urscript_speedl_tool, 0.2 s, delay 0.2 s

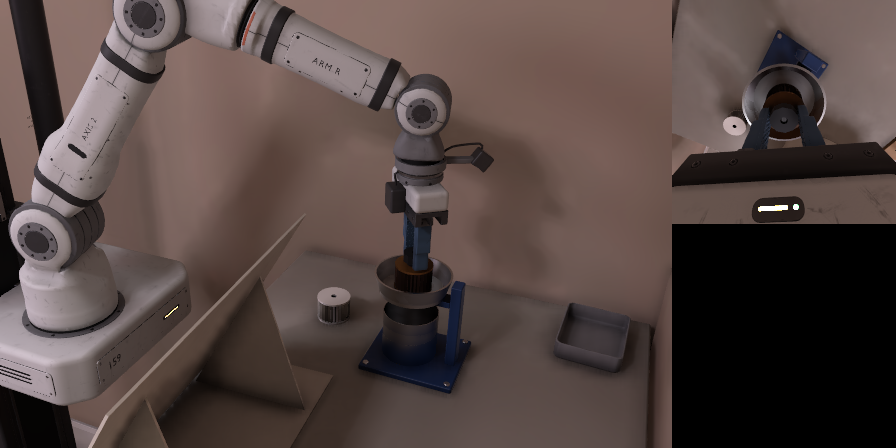R 119 478 868, 1 100 0, 21 0 -98, 33. Base. Camera 1499, 0 44 90, 100 -1 0

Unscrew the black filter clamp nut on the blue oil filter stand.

speedl(in_tool([0.000, 0.000, 0.000, 0.01, 0.00, -0.44]), a=5)
rq_move(254)
set_base([0.000, 0.000, 0.00])
